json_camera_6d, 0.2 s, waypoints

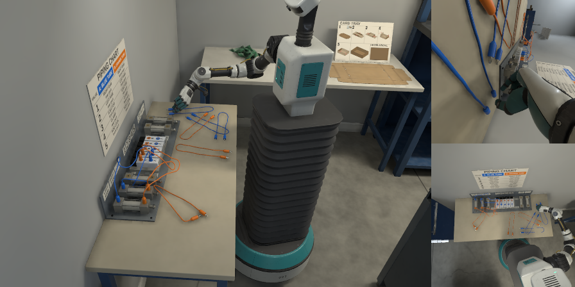R -226 -192 1818, -80 55 25, 17 61 -78, 13, tips 15 27 124, 15 67 125, 6 44 74, -10 40 66, -22 39 59. Base. Camera 1864, 2 -79 -61
{"arm": {"position": [-0.226, -0.192, 1.818], "rotation": [0.581, 0.574, 0.577, 0.171, 0.607, -0.776], "gripper": 0.013, "thumb": [0.015, 0.027, 0.124], "index": [0.015, 0.067, 0.125], "middle": [0.006, 0.044, 0.074], "ring": [-0.010, 0.040, 0.066], "little": [-0.022, 0.039, 0.059]}, "base": [0.000, 0.000, 0.000]}

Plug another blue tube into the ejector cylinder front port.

{"arm": {"position": [-0.235, -0.180, 1.822], "rotation": [0.581, 0.574, 0.578, 0.171, 0.608, -0.775], "gripper": 0.012, "thumb": [0.016, 0.027, 0.124], "index": [0.015, 0.066, 0.125], "middle": [0.006, 0.044, 0.074], "ring": [-0.010, 0.040, 0.065], "little": [-0.021, 0.039, 0.059]}, "base": [0.000, 0.000, -0.001]}
